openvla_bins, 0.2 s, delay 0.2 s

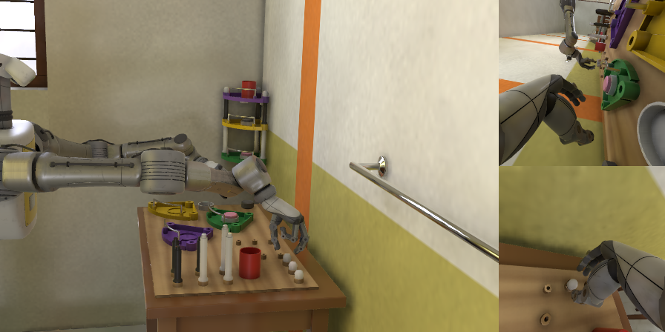R 106 223 1752, -3 98 22, 95 10 -30, 40, tips 14 23 134, 26 79 135, 7 78 136, -11 43 71. L -59 90 2207, 78 63 -2, -15 21 97, 64, tips 12 -11 134, 26 -91 136, 7 -90 136, -11 -43 72. Base. Camera 663, 3 -98 -22

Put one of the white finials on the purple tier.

128 138 131 128 128 128 45 129 133 128 128 122 128 128 123 128 128 128 128 128 128 128 128 128 128 157 128 128 128 128 128 128 128 128 128 128 128 128 128 128 128
